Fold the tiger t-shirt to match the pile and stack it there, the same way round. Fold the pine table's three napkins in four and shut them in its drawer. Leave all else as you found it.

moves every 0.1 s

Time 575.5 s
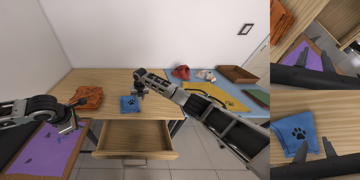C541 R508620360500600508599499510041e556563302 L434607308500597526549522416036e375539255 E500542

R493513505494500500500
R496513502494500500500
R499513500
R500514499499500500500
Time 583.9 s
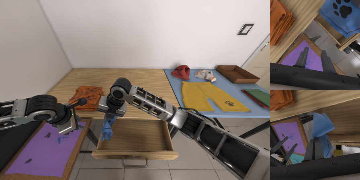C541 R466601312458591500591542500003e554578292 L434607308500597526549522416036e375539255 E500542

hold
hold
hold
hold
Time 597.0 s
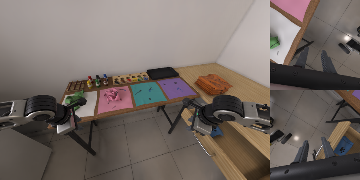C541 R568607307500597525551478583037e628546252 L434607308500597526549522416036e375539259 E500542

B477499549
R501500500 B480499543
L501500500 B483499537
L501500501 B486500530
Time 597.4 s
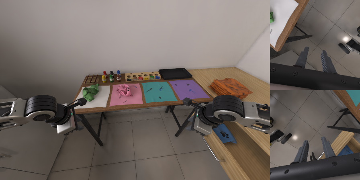C541 R569607307500597525551478583037e628546252 L434607308500597526549522416036e375539257 E500542

R500500500 B490500523
L500500501 B493500516
R501500500 B496500509
L501500501 B501500503
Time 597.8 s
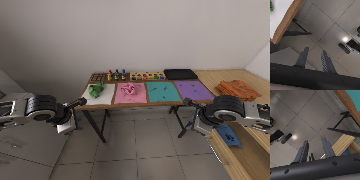C541 R569607307500597526551478583037e628546252 L434607308500597526549522416036e375539255 E500542

B511500500
B524500500
B538500500
B549500500
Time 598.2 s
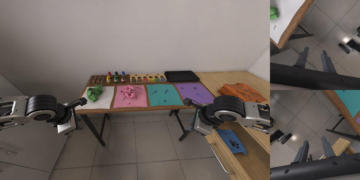C541 R569607307500597526551478583037e628546250 L434607308500597526549523416036e375539253 E500542

R500501501 B557500499
B560500499
B558500500
B552500500
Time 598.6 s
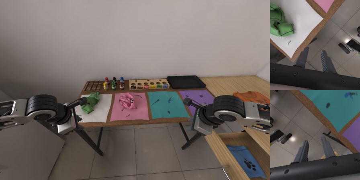C541 R569607307500597525551478583037e628546249 L434607308500597526549522416036e375539252 E500542

B544500500
B533500500
B519500500
hold
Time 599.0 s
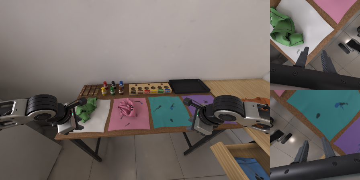C541 R569607307500597525551478583037e628546251 L434607308500597525549522416036e375539254 E500542

hold
hold
hold
hold
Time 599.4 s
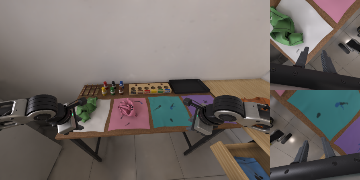C541 R569607307500597526551478583037e628546252 L434607308500597526549522416036e375539255 E500542

hold
R489500510499498500500
R478501520499496499500
R474501524499495499500
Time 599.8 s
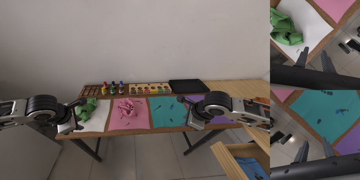C541 R563607312500597524547479585037e625551258 L434607308500597526549522416036e375539255 E500542

R475500524498495499500
R475500524498496499500
R474501523499496499500
R475501523499495499500
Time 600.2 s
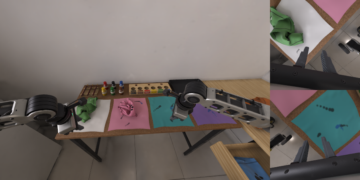C541 R551607323499598522541480589037e615558273 L434607308500597526549522416036e375539255 E500542

R475500523499495499500
R475500524499496499500
R475501524499496499503
R475501523499495499500
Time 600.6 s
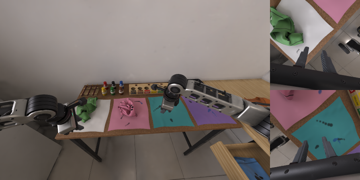C541 R541608333500598519534482592040e604562284 L434607308500597526549522416036e375539255 E500542

R474501523499495499500
R475500524499496499500
R475500524499496499500
R475500523499495500500
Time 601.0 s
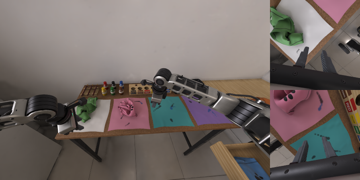C541 R529608344500599517528483595040e591562294 L434607308500597526549522416036e375539255 E500542

R475500523499495500500
R475501523499495499500
R474501524499495499500
R475500524499496499500
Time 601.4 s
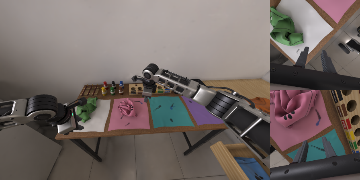C541 R518608354500599515520486597040e577560300 L434607308500597526549522416036e375539255 E500542

R477500522499496499500
R486500513
R495500504
hold
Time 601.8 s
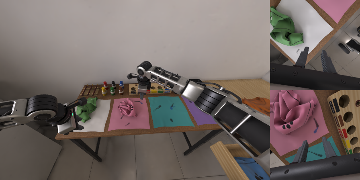C541 R513608359500599514517486598040e567558303 L434607308500597526549522416036e375539255 E500542

hold
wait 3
R501500500
hold
hold
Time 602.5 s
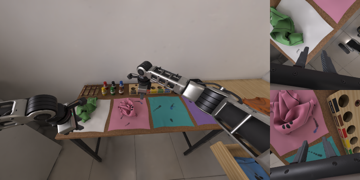C541 R514608359500599514518486597040e568558303 L434607308500597526549522416036e375539255 E500542

hold
R499501494499507501500
R498501488498514501500
R497502487498517501500
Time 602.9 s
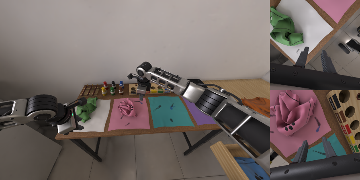C541 R513608356501599512531488594040e568559303 L434607308500597526549522416036e375539255 E500542

R497503488498517501500e500503499
R497504489498517501500
R498504489498517501503
R497506489497517502500
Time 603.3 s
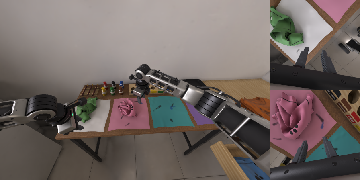C541 R512610351502600509554491583043e568561302 L434607308500597526549522416036e375539255 E500542

R497506490497517502500
R498507491498517501500
R498508492498517501500
R498508493498517501500
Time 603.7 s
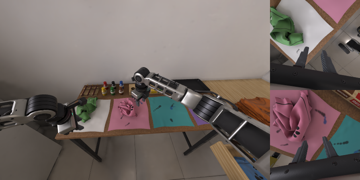C541 R511613347502600505574495567043e567565300 L434607308500597526549522416036e375539255 E500542

R498508494498517501500
R498509495498516501500
R498510496498516501500
R497510496498517501500
